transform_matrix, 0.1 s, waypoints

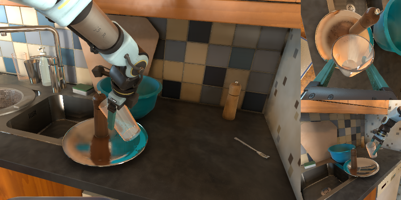R 448 -492 150, 44 -7 -90, 45 -85 29, 68. Camera -104 -271 504, 77 -46 -44, -49 -87 5
matrix: 0.779 0.446 0.440 0.448 0.526 -0.848 -0.071 -0.492 0.341 0.287 -0.895 0.150; gripper: 0.068

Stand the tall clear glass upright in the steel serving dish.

matrix: 0.785 0.388 0.483 0.459 0.467 -0.883 -0.050 -0.481 0.407 0.265 -0.874 0.151; gripper: 0.058
